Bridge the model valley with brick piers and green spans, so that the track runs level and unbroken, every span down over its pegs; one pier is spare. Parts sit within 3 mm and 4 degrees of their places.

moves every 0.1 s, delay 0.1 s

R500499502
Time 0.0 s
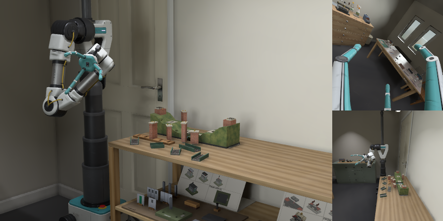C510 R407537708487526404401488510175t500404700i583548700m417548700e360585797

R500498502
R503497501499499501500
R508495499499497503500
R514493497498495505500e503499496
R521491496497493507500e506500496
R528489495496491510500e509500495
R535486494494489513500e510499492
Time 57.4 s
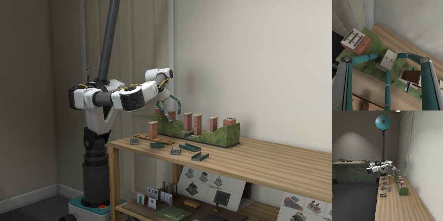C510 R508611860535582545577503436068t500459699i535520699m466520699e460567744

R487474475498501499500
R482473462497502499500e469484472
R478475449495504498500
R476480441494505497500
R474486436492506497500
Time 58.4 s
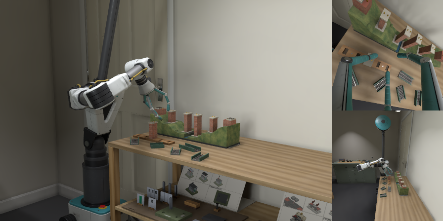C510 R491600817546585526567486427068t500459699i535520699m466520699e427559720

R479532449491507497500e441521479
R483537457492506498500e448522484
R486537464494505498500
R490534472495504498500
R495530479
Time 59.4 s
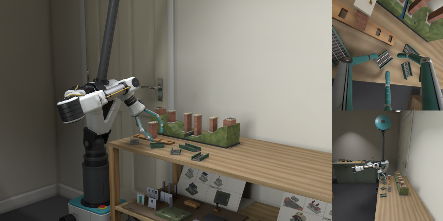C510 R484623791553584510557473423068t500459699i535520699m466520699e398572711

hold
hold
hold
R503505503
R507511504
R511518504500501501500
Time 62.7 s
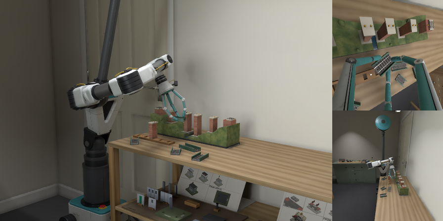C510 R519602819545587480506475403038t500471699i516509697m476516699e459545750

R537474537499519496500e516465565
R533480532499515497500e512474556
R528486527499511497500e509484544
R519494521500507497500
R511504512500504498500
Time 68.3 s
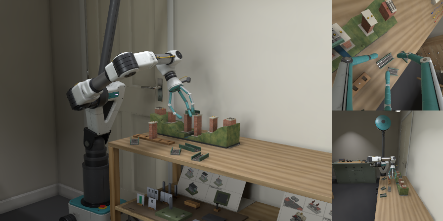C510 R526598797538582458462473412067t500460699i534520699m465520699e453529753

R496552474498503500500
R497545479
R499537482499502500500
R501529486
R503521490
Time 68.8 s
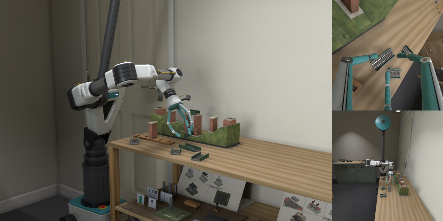C510 R524618786536581455458471414067t500460699i534520699m465520699e452539745

R504513494
hold
R501502500
hold
hold
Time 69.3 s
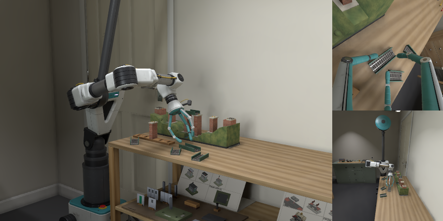C510 R525623783536581454458471414067t500460699i534520699m465520699e453542744

hold
R502505498
R505511495500501499500
R507516492
R508518491
R507515493
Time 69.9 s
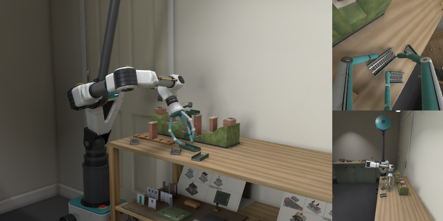C510 R526626782536581454457471414067t500460699i534520699m465520699e453544743

R505512495
R503507497e500503499
hold
hold
hold
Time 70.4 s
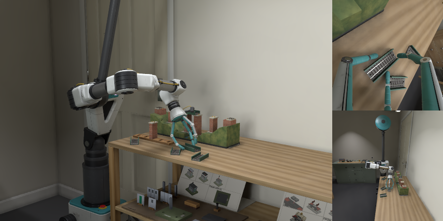C510 R529631779537581454457471414067t500460699i534520699m465520699e453547742

hold
Rt500505500i496498500m504497500
Rt500511500i491495500m509494500
Rt500511500i490494500m510494500
Rt500502500i497498500m503498500
Rt500505499i493496499m507496499
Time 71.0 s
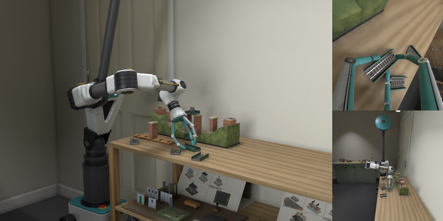C510 R529632779537581454457471414049t500470699i527515699m473516699e453547742

Rt500506498i494497498m508495498
R500494501t500508498i493496498m508494498
R500485502t500508499i496498499m507492498
R499472505t500507499m507491498
R498460512
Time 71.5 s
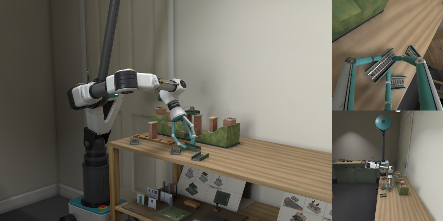C510 R529630779537581454457471414040t500472699i518511697m475517699e453546742

R497450520500499501500t500506499
R496442528500497500500
R495438534500496500500
R494437539500496500500m506490498
R494440545499496500500
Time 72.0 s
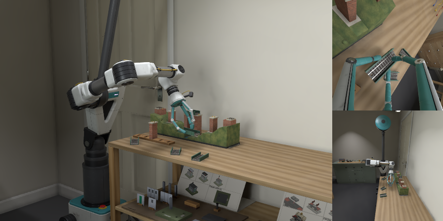C510 R528610787538581455459471413039t500471699i517510697m476517699e452536747

R493446551499496500500
R492455559499495500500
R491465565500495500500
R490476569500495500500e516482546
R490485572500496500500e513478553
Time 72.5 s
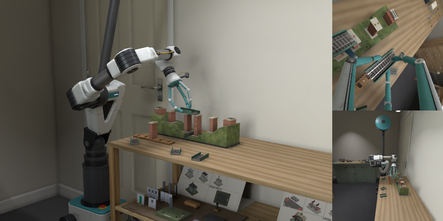C510 R525589808541581457465471411040t500471699i517510697m475516699e455524761

R490493572500496500500e509476556
R490497569500496500500e509482554
R491501562e510491548
R492502555501497500500e511498542
R493505546
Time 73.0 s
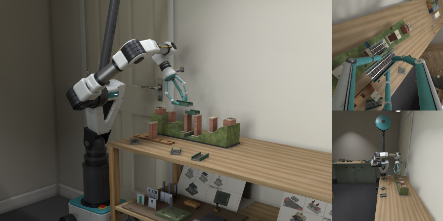C510 R521585837543581459470470409040t500471699i517510697m475516699e460516784

R495508536500498500500
R496511525
R498512514
R499510506
hold
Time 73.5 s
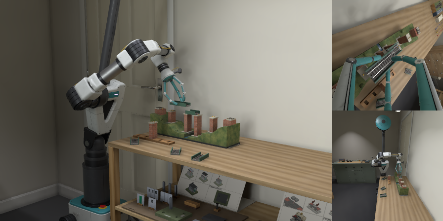C510 R519589851543581460472470409040t500471699i517510697m475516699e463517796

R499502500m506490498
hold
hold
hold
hold
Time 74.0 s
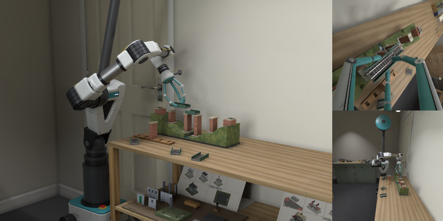C510 R519591851543581461472471409040t500471699i517510697m474515700e464517796

hold
R499499501500500499500
R498500502
R497502502499501498500
R498503502
R498504501
R499504501500500500500
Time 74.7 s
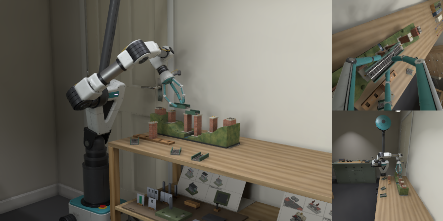C510 R519592852545580460471470409040t500471699i517510697m474515700e464517796

R499504501
R499504501
R499505501
R500505500
R500506500
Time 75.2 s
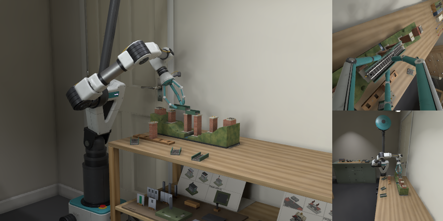C510 R519594852544580460471470409040t500471699i517510697m474515700e464518797

R500505500
R499505500
R499505501
R500505501
R500505501
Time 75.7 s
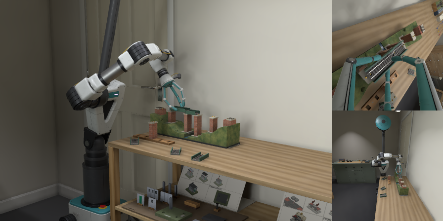C510 R519596851544580460471471409040t500471699i517510697m474515700e465519796

R500504500
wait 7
R499500501t500504499m504495498
Rt500501500m500499500
Rt500499500i501500500m499500500
Rt500498500i502501500m498500500
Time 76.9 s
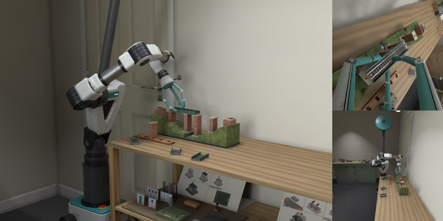C510 R519598851544580460471471409042t500470699i518510697m473516699e466520797

Rt500498500i503502500m498500500
Rt500497500i503502500m497501500
Rt500492500i511506501m494503500
Rt500492500i513507502m493504500
Ri511506502m495503500
Ri506504501m498501500
hold
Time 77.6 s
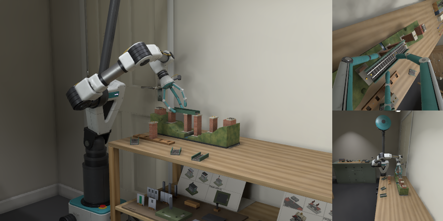C510 R519598851544580460471471409065t500460699i532518699m465520699e466520797

hold
R497495502
R493488505
R485481504501499501500
R474477496504498502500
R463477482509496505500
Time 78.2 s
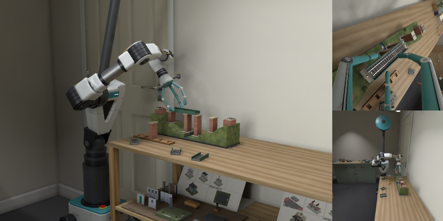C510 R517595852544580460471471409067t500460699i534520699m465520699e465518797

R454479467514495507500
R448482456518493510500
R445486450521491512500
R443491448524490513500
R443497447526489514500
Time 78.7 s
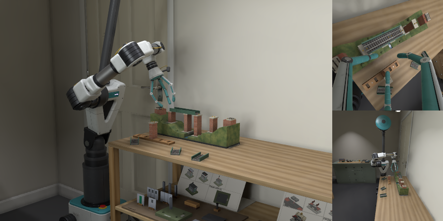C510 R499588841539590481482487403067t500460699i534520699m465520699e456520768

R444507449528488515500e446575396
R447519451528488515500
R452531455528488514500
R459541461527489513500
R465547467524490512500
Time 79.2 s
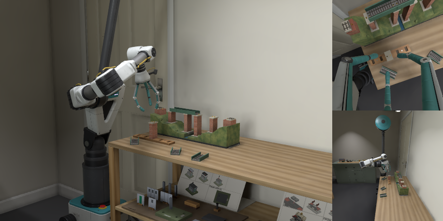C510 R475592822520595523497524403067t500460699i535520699m465520699e434550726

R471549474521491511500
R475547479517492509500e435567481
R479544483514494507500e441553489
R482539487511495506500e449540494
R485534492509496504500
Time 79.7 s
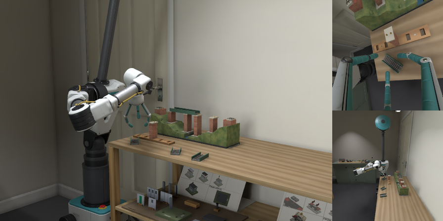C510 R462611812503585553504552415067t500460699i535520699m465520699e407583713

R489527498506497503500
R494520504
R497513506501499501500
R500507505
hold
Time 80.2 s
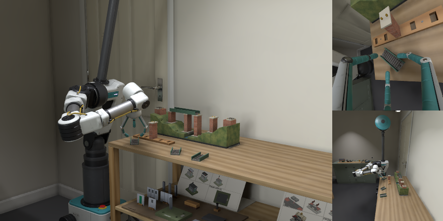C510 R457622811497580560505560420067t500460699i535520699m465520699e397593712

R500500502
hold
hold
R499504506500501500500
R499510511
R499516516
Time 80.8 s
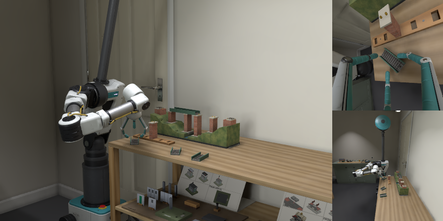C510 R457624812497580560504560420067t500460699i535520699m465520699e397593713

R499518517500501501500
R499517515
R499513512
R499507508
hold
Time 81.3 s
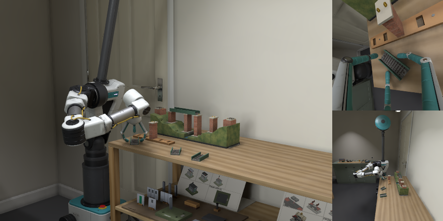C510 R457631818497580560503560420067t500460699i535520699m465520699e399597714

hold
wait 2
Rt500505500i496497500m505497500
Rt500511500i491494500m510494500
Rt500511500i490494500m510494500
Rt500503499i495497499m505497499
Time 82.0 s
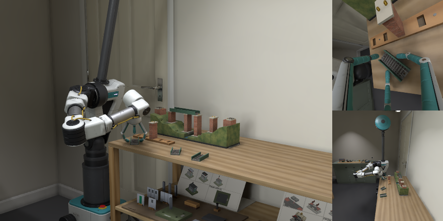C510 R457631818497580560503560420057t500466699i530517699m470517700e400598714

Rt500506499i491495498m509495498
Rt500505499
Rt500505499
hold
R500494502
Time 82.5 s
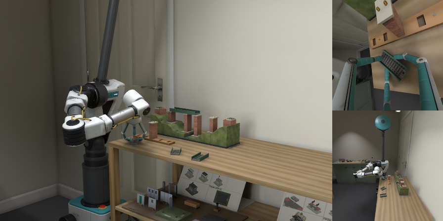C510 R457631818497580560503560420041t500476698i526512699m474512699e400598714

R500485502
R500472502498503500500
R500459502496507502500e510471495
R499448502493513505500
R498438503490520507500
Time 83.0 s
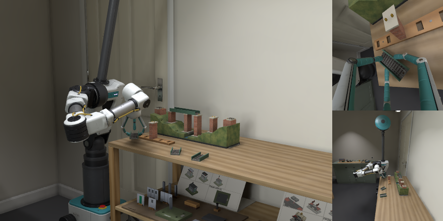C510 R457622818499581558499558419041t500476698i526512699m474512699e402593713

R502433504489526508500
R508433505488530508500e525428506
R519441506488532507500
R531452507488533507500
R540463508489534505500
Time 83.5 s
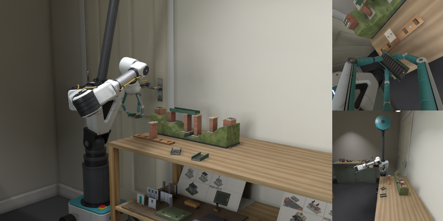C510 R461597818509590543461543418041t500476698i526512699m474512699e414566714

R546473507490534504500
R549480507490535502500
R550485507491535501500
R550489507491535499500e523455530
R549492507492535497500e520458532
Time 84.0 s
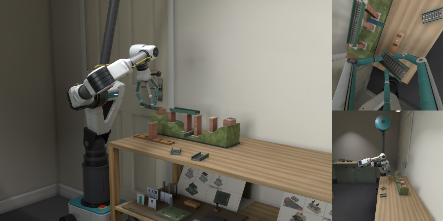C510 R481587819520596522423529443041t500476698i526512699m474512699e428542726

R549494507493535496500
R549496507494536494500
R551498507494536493500
R551499507495535492500
R552499507495534490500
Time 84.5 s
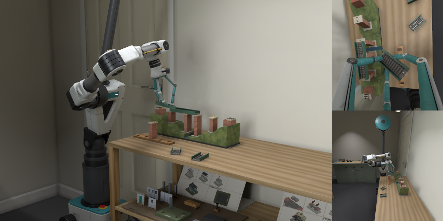C510 R503586820531595499406530485041t500476698i526512699m474512699e438526741

R554500507496534489500
R556500507497534487500
R557501507497533486500
R557502507498530486500
R556502506498527486500
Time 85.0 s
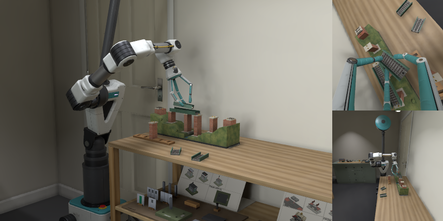C510 R527586821539589477415545528041t500476698i526512699m474512699e449517761

R552502506499523487500
R547503505499519488500
R540504505499515490500
R533507504499511492500e514506525
R523509503500507494500
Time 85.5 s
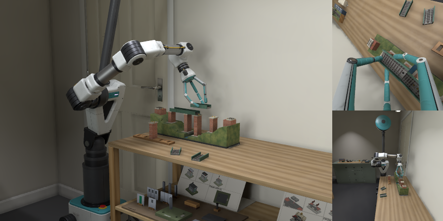C510 R547587822544582463435557550041t500476698i526512699m474512699e459517779

R513511502500504496500
R505509501
R500506501
R499502501
hold
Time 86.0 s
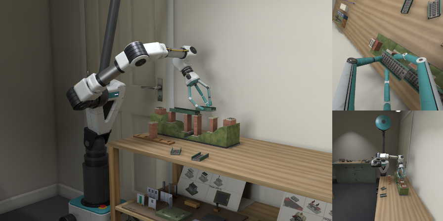C510 R552591822545580460440560553041t500476698i526512699m474512699e462519784

hold
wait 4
R500500500501501501500
R501501499502501502500
R501502499502501503500
R500503500502500502500
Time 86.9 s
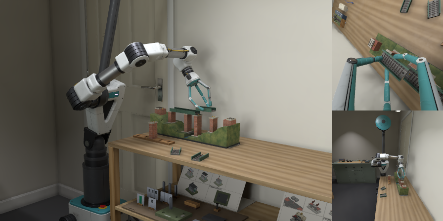C510 R553591821544581461440559554041t500476698i526512699m474512699e462520783

R500503501
R499504501
R500505501
R499506501
R499506502
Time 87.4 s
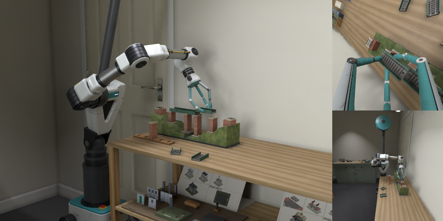C510 R553593821543582462439557555041t500476698i526512699m474512699e463521782

R498506502
R498505502
R499505501
R499505501
R500505501
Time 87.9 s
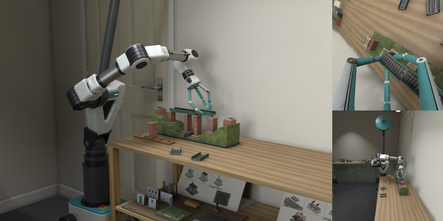C510 R552596822543582462439557555041t500476698i526512699m474512699e464522782

R500505501
R500504501
hold
hold
hold
hold
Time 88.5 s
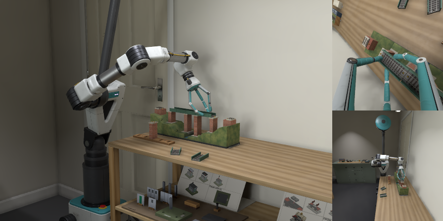C510 R552598822543582462439557555041t500476698i526512699m474511699e464523782

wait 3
Rt500499501i493499499m507499499
Rt500493501i499503499m501503499
Rt500487501i506507500m494507500
Rt500486501i509508501m491509501
Rt500491501i508506501m491507501
R499499501m496503500
Ri501501500m499500500
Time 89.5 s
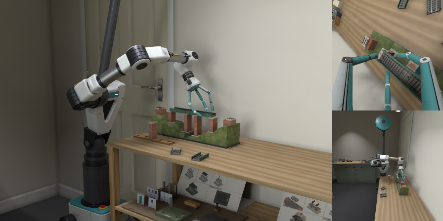C510 R552598822543582462439557555068t500460699i535520699m465520700e464523782

hold
R497495502
R493488505
R489481499500498501500
R486477484501494502500
R485478463502487504500
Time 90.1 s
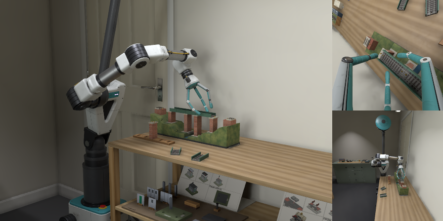C510 R550594822543582463438557554068t500460700i535520699m465520700e463521782

R485481444503480506500
R485485433503474507500
R486488428504469507500
R487491429504466506500
R488494431504465504500
